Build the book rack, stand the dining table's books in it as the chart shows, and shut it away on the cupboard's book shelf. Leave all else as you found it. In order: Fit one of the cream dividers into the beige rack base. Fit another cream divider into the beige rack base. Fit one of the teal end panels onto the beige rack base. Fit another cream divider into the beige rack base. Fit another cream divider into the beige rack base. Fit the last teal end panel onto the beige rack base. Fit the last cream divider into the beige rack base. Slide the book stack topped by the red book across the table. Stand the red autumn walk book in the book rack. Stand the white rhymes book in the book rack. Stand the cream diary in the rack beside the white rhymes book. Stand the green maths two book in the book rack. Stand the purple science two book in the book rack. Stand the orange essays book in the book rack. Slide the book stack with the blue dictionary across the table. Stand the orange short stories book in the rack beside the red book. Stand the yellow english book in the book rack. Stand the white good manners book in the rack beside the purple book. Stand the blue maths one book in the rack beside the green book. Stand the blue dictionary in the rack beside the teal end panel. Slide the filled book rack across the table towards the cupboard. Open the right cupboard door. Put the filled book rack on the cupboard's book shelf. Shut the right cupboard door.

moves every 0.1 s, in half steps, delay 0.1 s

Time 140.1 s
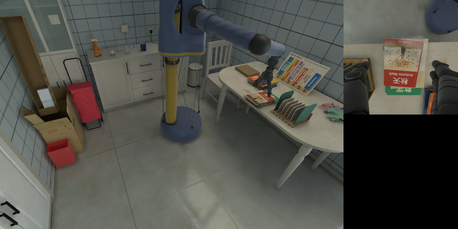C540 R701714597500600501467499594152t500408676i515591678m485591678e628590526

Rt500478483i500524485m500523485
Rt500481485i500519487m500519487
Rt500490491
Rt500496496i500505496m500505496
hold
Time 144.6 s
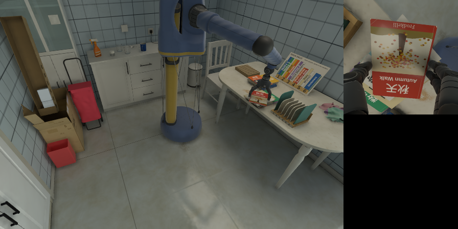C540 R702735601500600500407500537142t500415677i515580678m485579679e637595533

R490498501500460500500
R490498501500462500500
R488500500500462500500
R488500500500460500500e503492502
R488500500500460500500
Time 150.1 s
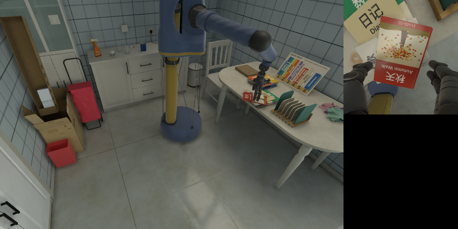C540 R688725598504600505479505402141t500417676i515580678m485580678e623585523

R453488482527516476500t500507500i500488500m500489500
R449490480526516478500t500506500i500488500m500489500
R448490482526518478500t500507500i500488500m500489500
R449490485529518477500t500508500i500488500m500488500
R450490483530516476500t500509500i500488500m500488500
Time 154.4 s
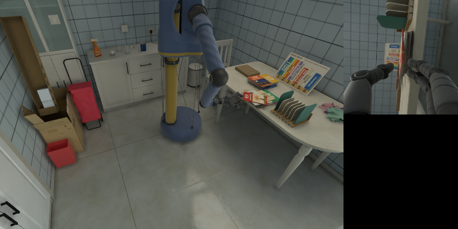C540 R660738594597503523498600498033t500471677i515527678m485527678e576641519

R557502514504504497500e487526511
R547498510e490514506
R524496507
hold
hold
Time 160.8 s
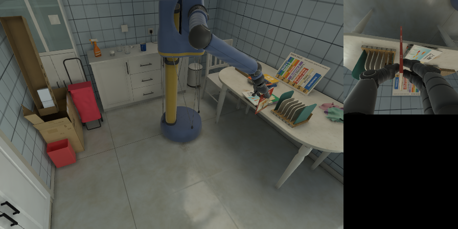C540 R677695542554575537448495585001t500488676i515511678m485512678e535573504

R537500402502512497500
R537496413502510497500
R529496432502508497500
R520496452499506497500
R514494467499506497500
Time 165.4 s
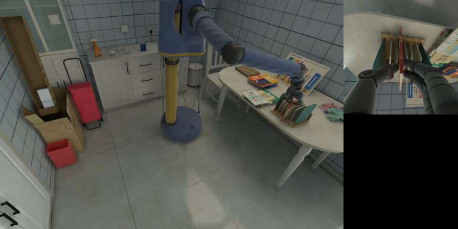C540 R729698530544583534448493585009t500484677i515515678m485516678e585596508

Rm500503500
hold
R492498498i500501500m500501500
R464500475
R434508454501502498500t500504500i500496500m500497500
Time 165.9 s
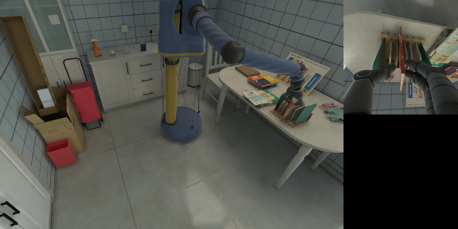C540 R729698530544583534448493585022t500476677i515521678m485521678e584596507

R432526457504504489500t500505500m500496500
R452548475507506479500t500505500i500496500
R471568490510508471500t500505500i500496500m500496500
R482574499510510466500t500505500i500496500m500496500
R486578504512510463500t500505500i500496500m500496500
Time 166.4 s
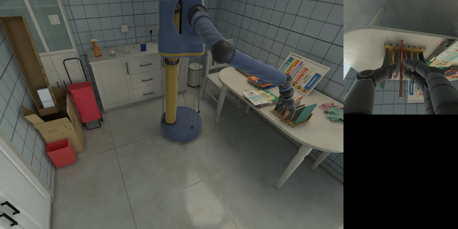C540 R716708521555576535450495587012t500482677i515517678m485517678e569594504

R485574503512510463500t500505500i500496500m500496500
R485566503511510467500t500505500i500496500m500496500
R486554504509508473500t500505500i500496500m500496500
R491538504507506479500i500495500m500496500
R495524504503506486500i500496500m500496500
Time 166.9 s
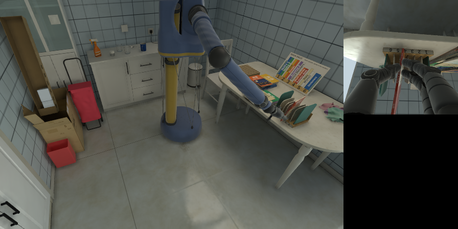C540 R714726521575555537457499590000t500490677i515511678m485511678e566602505

R496512503500504491500t500502500i500499500m500499500
R498506503501502494500t500509496i500495497m500495497
R498500503t500516492i500489495m500489495
Rt500520489i500484493m500485493
Rt500513493i500489495m500490496
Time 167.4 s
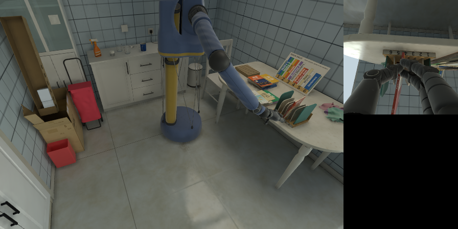C540 R713730521580548536459500591000t500495675i515507677m485507677e567607506

Rt500507497i500494498m500495499
R501500503t500500499i500499500m500500501
R512522507t500498501i500502501m500502501
R525542512t500498500i500501500
R536534518m500501500e546542517
R541510521t500500499
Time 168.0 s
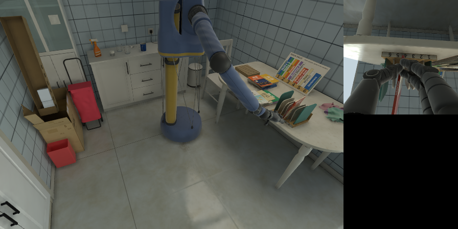C540 R716735523580548536459500591000t500494676i515507678m485508678e571611507

R542494524t500501500
R541494525t500502500
R539494524i500499500m500499500
R538494522t500504499i500496499m500495499
R526494515t500505498m500494498
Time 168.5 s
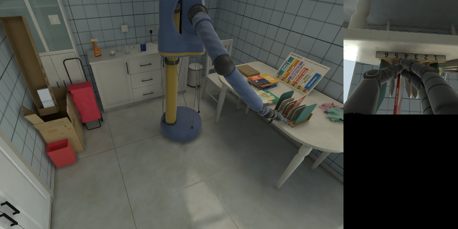C540 R726737528580548536459500591000t500495675i515507677m485510678e578616510

R514494508t500505498i500495498
Rt500506498m500493497
Rt500506497i500494497m500492497
Rt500507497
Ri500493497m500491496
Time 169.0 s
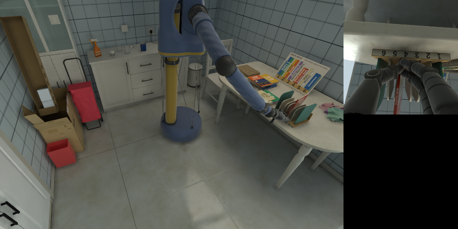C540 R730737530580548536459500591000t500496675i515507678m485510678e580617510

R498494499t500507496
R486492492t500501498i500498498m500496497
R468488484t500496500i500501500m500498499
R439474475499498502500t500484502i500512501m500509500
R420462475496494503500t500478502i500518501m500519501
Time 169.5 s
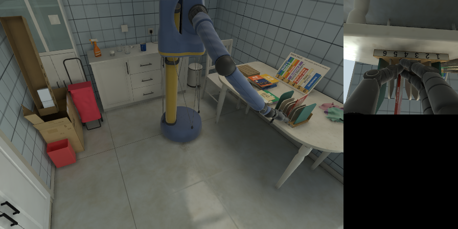C540 R727736529580548536459500591000t500495675i515507677m485509677e578616510

R419462500488486505500t500474501i500525501m500521501
R429472531481476510500t500475500i500527500m500523500
R438478550477470512500t500471500i500529500m500527501
R440480553477468512500t500471500i500529500m500531500
R437482554477468512500t500473500i500529500m500531500
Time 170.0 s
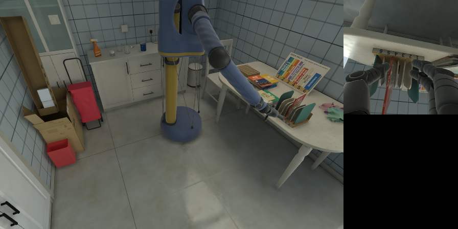C540 R708729531572557540446508584061t500457677i515542678m485539678e566601505

R437480554477470512500t500473499i500528499m500527499
R437480554477470512500t500473500i500524500m500522500
R437480554476468514500t500473497i500525497m500527497
R439480555476468514500t500485498i500518497
R439480555476468514500t500493498m500511497
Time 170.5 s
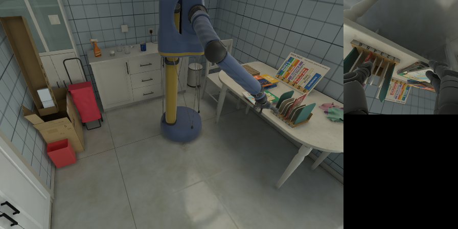C540 R691726544554572543425518564151t500411677i515586678m485584678e558592503

R441482556476470514500t500497499
R449482558477470512500t500496498
R462482559477468512500t500499500
R476484562476468514500t500501500
R496484564476470514500t500501500
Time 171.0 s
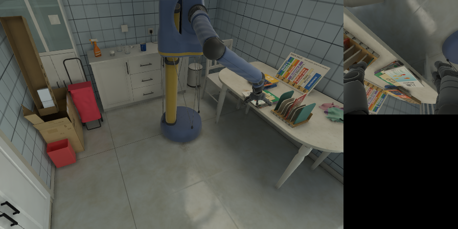C540 R677722558535585538410521537152t500402674i515596676m485595675e556588503

R511486566476470514500
R528484569476470514500e596540513
R541484574476470514500e615540519
R552484575474470513500
R555484577474468513500
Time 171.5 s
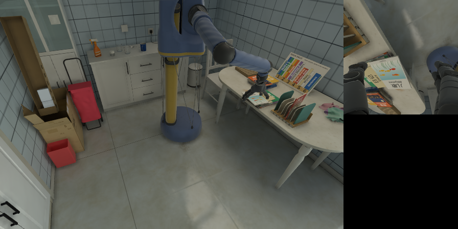C540 R680719573517595526402516508152t500403674i515596676m485595675e575597506

R553486573474470513500
R552486571474472513500
R545486562478476511500
R539486554482478508500e609504550
R526490540485484506500e585492541
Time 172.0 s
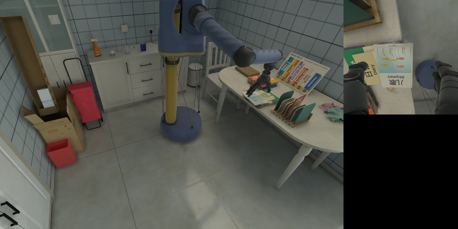C540 R692717590503600508402505480152t500403674i515596676m485595675e609606517

R519492527488490505500e563486531
R509494517494494503500e538486519
R504496509e520486509
hold
hold
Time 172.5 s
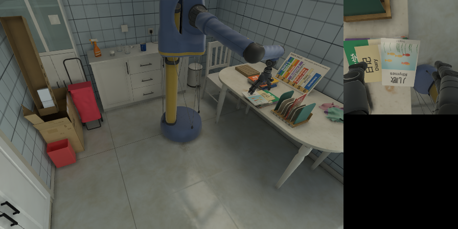C540 R697716597499600500404499471152t500403674i515596676m485595675e623602524

hold
hold
R496534523498500499500e519498511
R492568539e533514523
R493578542e528528523
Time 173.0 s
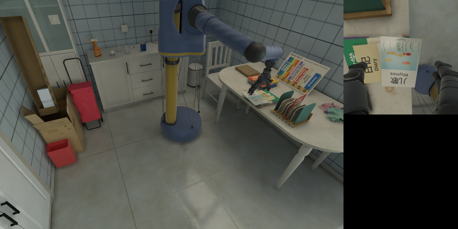C540 R696721599499600500404499471152t500403674i515596676m485595675e625601525

R494568531e517536519
R495556518e508530511
R496540507
R498520503
R498504503499500497500
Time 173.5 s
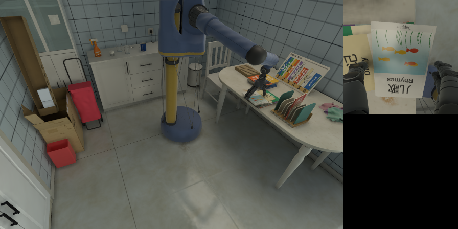C540 R696737604499600500404499471152t500403674i515596676m485595675e630608530

hold
Rt500504503i500494503m500497502
Rt500512503i500486503m500489503
Rt500513502i500486502m500488502
Ri500488500m500489501
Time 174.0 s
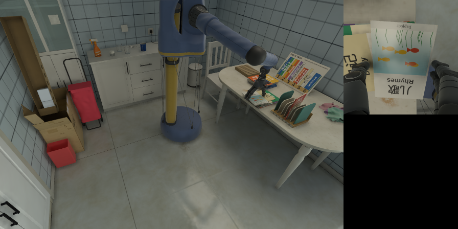C540 R696737604500600499404500471152t500408676i515589678m485591677e630609530

R497498501i500503500m500494500
Rt500499501i500505500m500495500
R499498502t500500502i500496501m500499501
Rt500504502i500491501m500497501
R499498502500498500500t500505502
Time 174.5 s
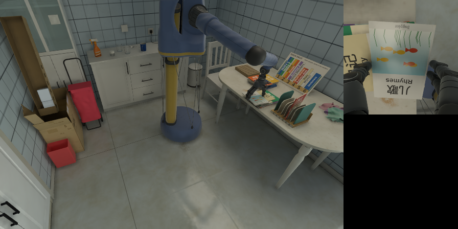C540 R696737604500600499404500471146t500414677i515582679m485581678e630609530

R497496501500490500500m500496501
R496494500499480502500t500505501
R494496499499470502500
R493496496500464500500t500505501i500496501
R491498495500462500500
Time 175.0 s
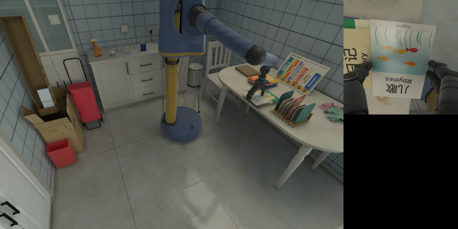C540 R695736604500600500410500456143t500415677i515580678m485580678e629608530

R491498495499460502500t500505501i500494500m500497500
R493498496499460502500
R493498496500460500500
R493500496500460500500e496492495
R491500495499460502500e499490497
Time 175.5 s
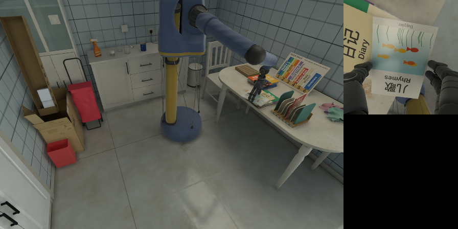C540 R694736602501600500431501428141t500415677i515579677m485578678e628607528

R491500495499460502500
R493500496498460499500
R493500496498460499500
R490500497499460502500
R492500498499464502500
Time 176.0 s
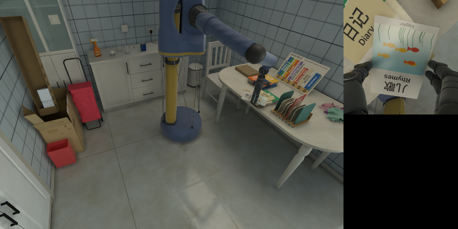C540 R692736601501600500460500408141t500415677i515579677m485578678e627605527

R494500499500470500500
R494500499500478500500
R494500499499486502500
R496502500499492502500
hold
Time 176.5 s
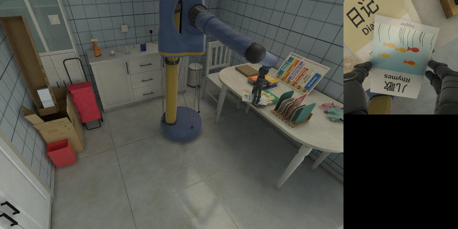C540 R691736600500600500480500402141t500415677i515579677m485578678e626604527

R496500503498498499500
Rt500504501i500494502
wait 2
Rt500502501i500497501m500500501
Rt500501500i500500499m500501500
Rt500499500i500502500m500502500
Rt500497500i500503500m500503500
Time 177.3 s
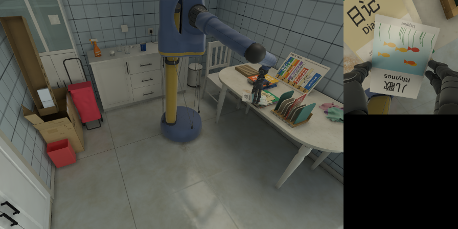C540 R691736600501600500481500402142t500414676i515579677m485578679e626604527

R499500502t500496500i500504500m500504500
Rt500496501i500508501m500509500
Rt500493499i500511499m500513498
Rt500494498i500509498
Rt500494497m500505498
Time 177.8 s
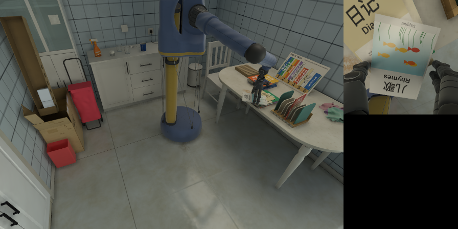C540 R691736600501600500481500402152t500406676i515592677m485592677e626604527

Rt500499499i500502499
hold
hold
R496476500503500499500t500513502i500494502m500491502
R488442498504502497500t500515502i500490502m500488502
R477432492508506493500t500514501m500489501e444466461
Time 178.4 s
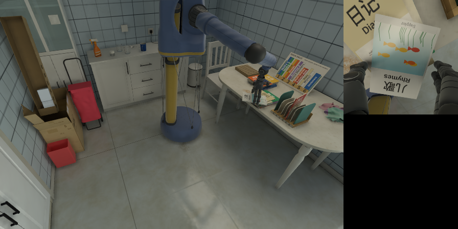C540 R691735600501600500481500402152t500408675i515593676m485592677e626603526

R465452489518510485500t500509500i500487501m500487500
R456476484525514480500t500507500i500487500m500488500
R449486480526516478500i500488500m500488500
R449488480526518478500t500504500i500488500m500488500
R450490483529518477500t500505500i500488500m500488500
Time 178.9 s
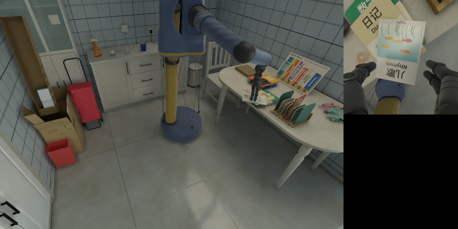C540 R683725597514598515473518405124t500425677i515573678m485571678e601598513

R450490483529516477500t500506500i500488500m500488500
R448490482527516476500t500508500i500488500m500488500
R449488480527516476500t500509500i500488500m500488500
R449490480527516476500t500510500i500488500m500488500
R448490482528516475500t500509500i500488500m500488500
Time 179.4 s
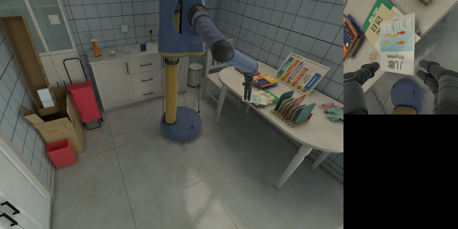C540 R671722592536587533466545418095t500435677i515554678m485552678e566592504

R448492482528516475500t500509500i500488500m500488500
R453492482526516478500t500509500i500488500m500488500
R459492486522514481500t500510500i500488500m500488500
R469494490518510485500t500512500i500488500m500490500
R477496492513506489500t500512500i500495500m500495500
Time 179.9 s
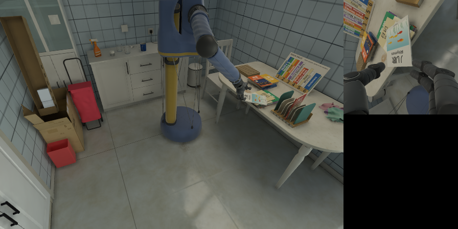C540 R660719588556570545466568435063t500450677i515536678m485534678e545585503

R484496496507504492500t500512500i500495500m500496500
R491496500503504495500t500512500m500498500
Rt500502500i500498500m500498500
R496498503t500508498i500492498m500493498
Rt500502500i500499500m500499500
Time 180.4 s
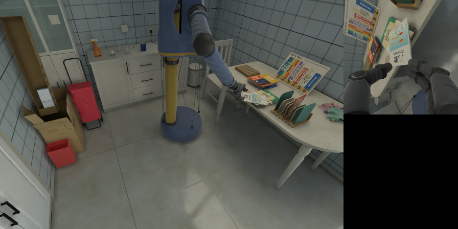C540 R656719587562564546468574441038t500467677i515528678m485527678e542583503

Rt500509498i500495499m500495499
Rt500501501i500503501m500503501
R495504504506504494500t500501501
R493518508515512486500
R488528509521518480500
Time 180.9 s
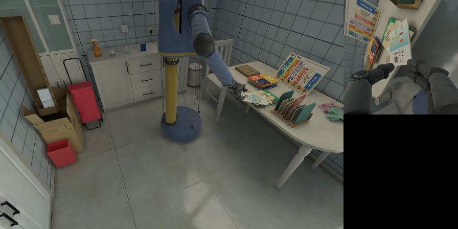C540 R656719587562563547468575442030t500472676i515525678m485524678e543584503

R487530511522522478500m500501500
R487530511523522476500
R486530513524522474500
R486530513524524474500e581600516
R488530514523524476500e581610523
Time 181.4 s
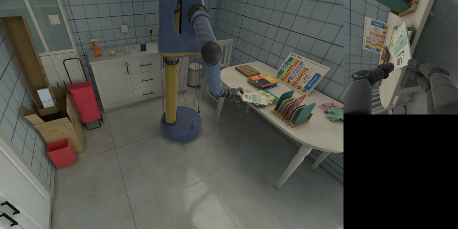C540 R654727589580540544475590464033t500472677i515527678m485527678e556598504

R492530514523522476500
R494530515524522474500
R504528514523522476500
R519528515521522480500
R531528518517518482500e525610549
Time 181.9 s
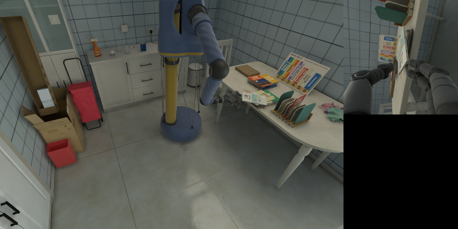C540 R653734591593514534489599488033t500472677i515527678m485527678e572626512

R540526518515516486500e504592541
R548518516510512490500e487570532
R554508514506508494500e485544519
R554500514e488522509
R538496510e492508502
